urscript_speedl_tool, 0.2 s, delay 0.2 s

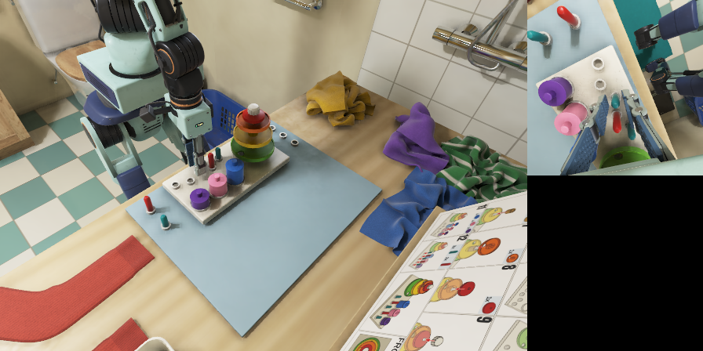R -140 571 559, 0 100 1, -58 -1 81, 28. Base. Camera 634, 3 74 68, 100 -4 0

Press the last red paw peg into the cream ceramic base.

speedl(in_tool([0.019, -0.005, -0.100, 0.00, 0.00, 0.00]), a=5)
rq_move(204)
set_base([0.000, 0.000, 0.00])
